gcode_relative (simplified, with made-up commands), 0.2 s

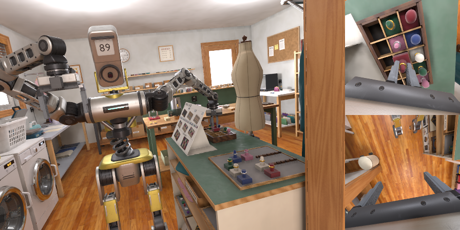R 378 -142 385, 0 0 -100, 0 100 0, 110. L -227 645 89, 0 1 -100, 50 87 0, 19. Base. Camera 1098 59 447, -96 20 -17, 23 97 -12

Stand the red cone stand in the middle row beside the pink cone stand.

T2 G91 G1 X1.3 Y-0.1 Z-3.2 A0.2 B-0.3 C0.3 S0.1
